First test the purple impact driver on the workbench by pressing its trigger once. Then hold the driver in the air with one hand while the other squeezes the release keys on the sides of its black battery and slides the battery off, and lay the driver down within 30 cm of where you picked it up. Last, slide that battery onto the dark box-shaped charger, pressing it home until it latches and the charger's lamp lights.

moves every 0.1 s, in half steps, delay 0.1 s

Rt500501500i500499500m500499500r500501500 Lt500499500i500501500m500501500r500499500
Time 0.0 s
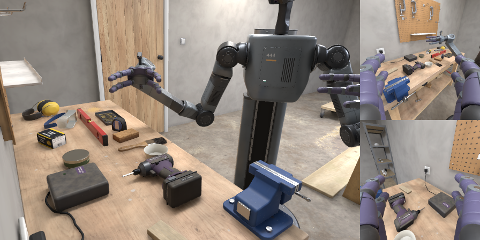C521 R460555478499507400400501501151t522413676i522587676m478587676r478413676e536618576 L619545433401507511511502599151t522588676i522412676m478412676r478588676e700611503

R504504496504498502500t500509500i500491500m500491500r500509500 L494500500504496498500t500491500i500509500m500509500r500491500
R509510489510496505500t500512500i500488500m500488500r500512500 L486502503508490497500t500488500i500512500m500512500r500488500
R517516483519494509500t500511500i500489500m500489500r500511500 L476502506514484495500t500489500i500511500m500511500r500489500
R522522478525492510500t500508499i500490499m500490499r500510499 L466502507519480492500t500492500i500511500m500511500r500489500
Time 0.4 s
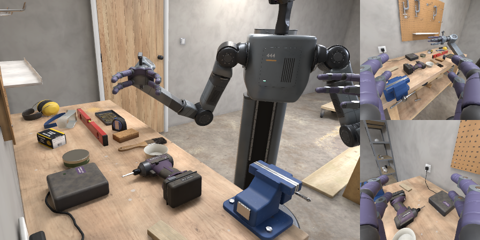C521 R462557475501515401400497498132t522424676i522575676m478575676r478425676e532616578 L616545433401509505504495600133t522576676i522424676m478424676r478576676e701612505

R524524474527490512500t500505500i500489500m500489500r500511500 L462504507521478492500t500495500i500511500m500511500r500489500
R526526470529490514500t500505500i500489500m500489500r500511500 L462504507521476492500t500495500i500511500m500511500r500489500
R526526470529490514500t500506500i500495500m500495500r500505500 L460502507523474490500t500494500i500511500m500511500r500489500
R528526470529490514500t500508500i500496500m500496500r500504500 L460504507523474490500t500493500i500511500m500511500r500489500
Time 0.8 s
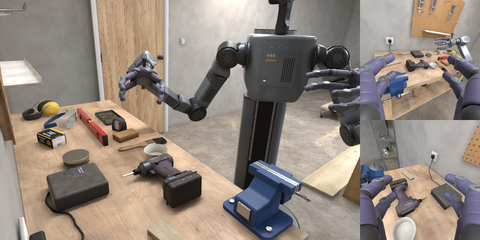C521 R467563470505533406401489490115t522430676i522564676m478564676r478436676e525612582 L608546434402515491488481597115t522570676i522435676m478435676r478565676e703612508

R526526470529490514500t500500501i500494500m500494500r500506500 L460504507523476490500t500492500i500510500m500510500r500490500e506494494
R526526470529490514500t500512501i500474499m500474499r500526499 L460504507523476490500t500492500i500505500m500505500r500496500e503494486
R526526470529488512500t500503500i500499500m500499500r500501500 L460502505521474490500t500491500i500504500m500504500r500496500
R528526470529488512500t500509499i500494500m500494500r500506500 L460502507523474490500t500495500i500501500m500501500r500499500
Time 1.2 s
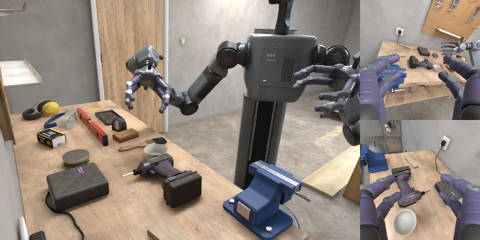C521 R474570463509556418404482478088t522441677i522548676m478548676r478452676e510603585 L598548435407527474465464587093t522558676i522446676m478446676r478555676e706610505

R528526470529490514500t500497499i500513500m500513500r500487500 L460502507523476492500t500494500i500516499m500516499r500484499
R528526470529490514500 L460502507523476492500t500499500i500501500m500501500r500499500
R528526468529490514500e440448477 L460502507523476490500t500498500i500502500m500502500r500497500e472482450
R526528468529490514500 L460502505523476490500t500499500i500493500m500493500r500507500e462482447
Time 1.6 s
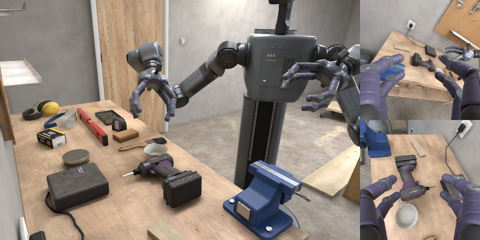C521 R480577456507574433408479466102t522439676i522560676m478560676r478440676e496592582 L590548436416539463447453571084t522554676i522451676m478451676r478549676e702606495

R528528468529490514500 L458504505523476490500r500504500e458478445
R528526468529490512500 L458502505523476490500e451474442
R528528468529490512500 L460502505523474490500e443472444
R530534468529488514500 L460502505523474490500e438472447
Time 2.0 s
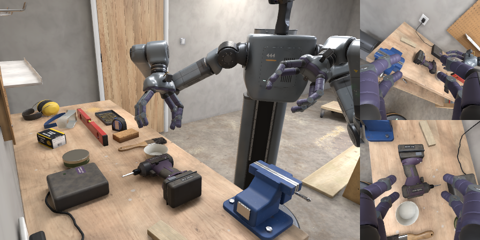C521 R485583450504587450413479456103t522439676i522561676m478561676r478439676e486580577 L582550437425550456434447553086t522553676i522448676m478448676r478552676e695602486

R526542470525490512500 L462502505521478490500e438472455
R520550472519492509500 L466502505517480493500e449470460
R516552475515494507500 L470500504515482493500e465464461
R511548483508496503500 L476500504514486495500e475464466
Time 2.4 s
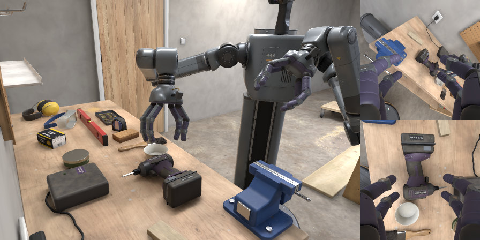C521 R490595444498595469418481446103t522439676i522561676m478561676r478439676e475559566 L573551438438562453422445530086t522553676i522448676m478448676r478552676e680593474

R507538487 L482500503512490495500e484470473
R504522494 L490500503506494498500
R502504498
hold
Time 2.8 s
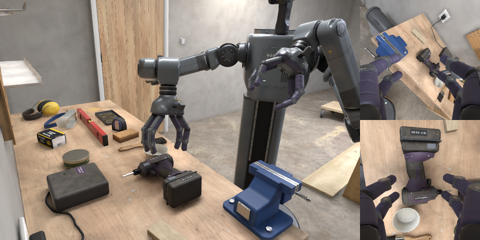C521 R490600443498595470419481445103t522439676i522561676m478561676r478439676e475560565 L571551438442566453420445523086t522553676i522448676m478448676r478552676e678589470

hold
hold
R500504498
R500518494
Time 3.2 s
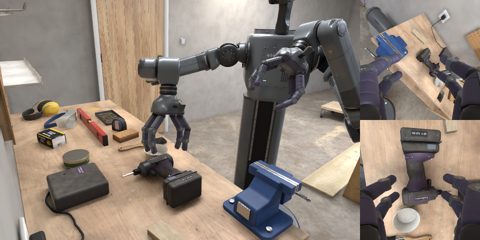C521 R491601442499595469419481445103t522439676i522561676m478561676r478439676e476560565 L571551438441566453420445523086t522553676i522448676m478448676r478552676e678589470

R499534490500498500500
R499548484
R499554482
R499552482
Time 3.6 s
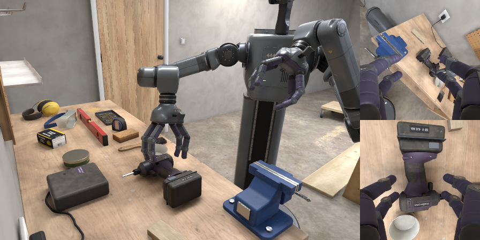C521 R490610439499595470419481444103t522439676i522561676m478561676r478439676e477564563 L571551438441566453420445523086t522553676i522448676m478448676r478552676e678589470

R499548484
R499540488500500502500
R501532490
R500518494
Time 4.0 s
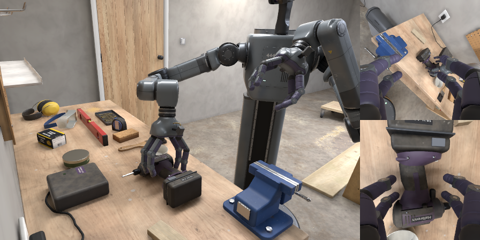C521 R490619437498595470419481444103t522439676i522561676m478561676r478439676e478567561 L571551438441566453420445523086t522553676i522448676m478448676r478552676e678589470

hold
hold
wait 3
R502500500t500511500i500492500m500492500r500508500
Rt500515500i500488500m500488500r500512500
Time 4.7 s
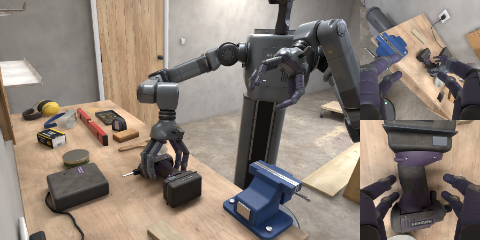C521 R490620436498595470419481444100t522441676i522560676m478560676r478440676e478568561 L571551438441566453420445523086t522553676i522448676m478448676r478552676e678589470

Ri500488500m500488500r500512500
Rt500494500i500488500m500488500r500512500
Ri500488500m500501500r500499500
Rt500501500i500492499m500490499r500509499
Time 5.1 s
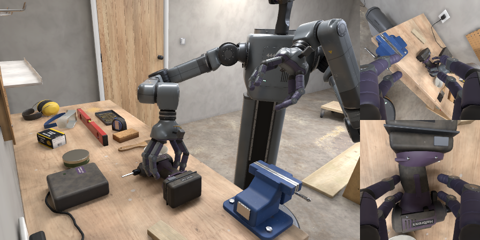C521 R490620436498595470419481444082t522444676i522544676m478552676r478449676e478568561 L571551438441566453420445523086t522553676i522448676m478448676r478552676e678589470

Rt500520498i500475494m500469494r500531494
R504500502t500535494i500460486m500451486r500550486
R517498509t500533492i500460484m500449483r500553482e501504508
R529496516t500528493i500475490m500450483r500549483
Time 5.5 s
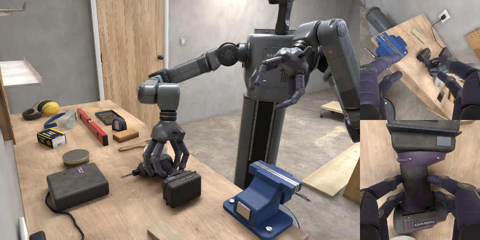C521 R491621437498595469420480444051t522455675i522525672m478546675r478457676e478569561 L571551438441566453420445523086t522553676i522448676m478448676r478552676e678590470

R540496523i500474490r500547483
R546494528t500526494m500450484r500546484
R548494528m500450484
R548494526i500472489
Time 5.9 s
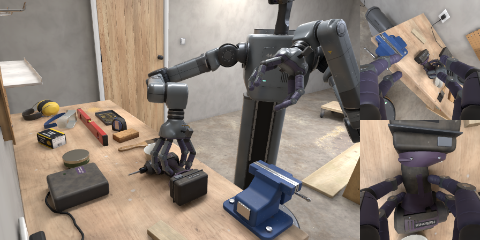C521 R499621441497595469419479445051t522456675i522526672m478547675r478458675e478567565 L571551438441566453420445523086t522553676i522448676m478448676r478552676e678590470

R544494525m500448483
R538494523m500449484e501500508
R525494516
R515494509
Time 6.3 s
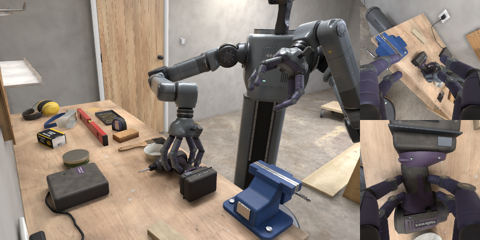C521 R506621445497595469419479445051t522456675i522526672m478547675r478458675e478566567 L571551438441566453420445523086t522553676i522448676m478448676r478552676e678589470

Rm500447482
hold
hold
Rt500524495i500474490m500450484r500544485
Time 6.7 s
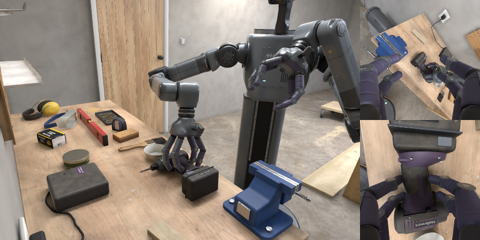C521 R506621445497595469419480445051t522456675i522526672m478547675r478458675e478566567 L571551438441566453420445523086t522553676i522448676m478448676r478552676e678590470

Rt500512498i500487496m500475495r500522495
Rt500499500i500500501m500500501r500500501
Rt500498500i500501500m500501500r500499500
Rt500497500i500503500m500502500r500498500
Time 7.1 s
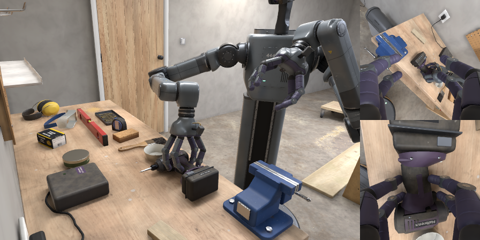C521 R506621445497595469419480445054t522453675i522527673m478554676r478455676e477566567 L571551438441566453420445523086t522553676i522448676m478448676r478552676e678589470

R504498502502498498500t500497500i500504500m500498500r500498500
Rt500492500i500516502m500501500r500493500
Rt500487500i500528503m500508500r500484499
Rt500491500i500526502m500509499r500487499
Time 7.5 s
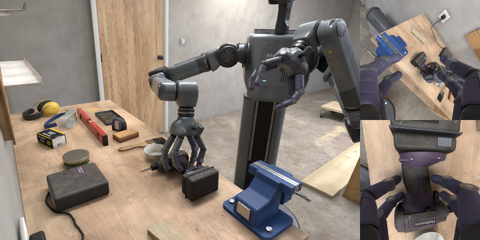C521 R507620445498595469419481444070t522448675i522537674m478558676r478451676e478566567 L571551438441566453420445523086t522553676i522448676m478448676r478552676e678589470

Ri500517501m500508499
Rm500501500r500498500
Ri500503500m500495500
hold
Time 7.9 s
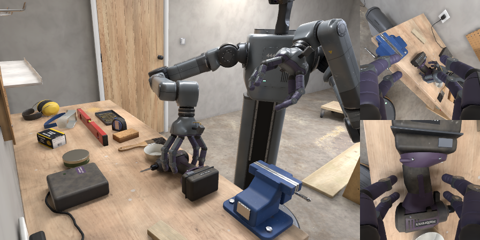C521 R507620445499595470420481444098t522441675i522558676m478564676r478440676e478566566 L571551438441566453420445523086t522553676i522448676m478448676r478552676e678590470

R500484506i500501500r500501500 L490506503504496498500e497490492
R501462512 L472516504508492497500e492474481
R499440518 L452528508514486495500e482460469
R498424520500500498500 L438538509519478492500e465448465
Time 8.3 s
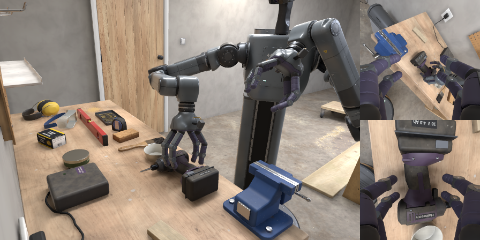C521 R507615447498595470420481444099t522441675i522559676m478560675r478440676e477564567 L567554438445569453418445517086t522553676i522448676m478448676r478552676e677587468

R495412510501498492500 L429542510521476490500e457436463
R488410495501498486500 L427544510523476490500e453428464
R484422481501498482500e492476481 L438540507521478492500e460436471
R486444475501498482500e488458481 L454530504516484495500e469454482
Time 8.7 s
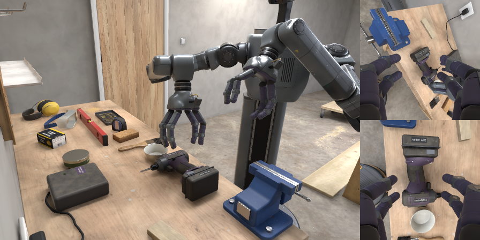C521 R505594447508595469419488443099t522441675i522559676m478560675r478440676e475557567 L551564441460581457413452490086t522553676i522448676m478448676r478552676e665570459

R488456473501496484500e487448485 L466522505512488497500e475464488
R488458475499498486500e491456485 L468518504510490497500e473470492
R486458473499498484500e496486478 L466520505512490497500e473464492
R484456469499498482500 L460524505514488497500e466468497
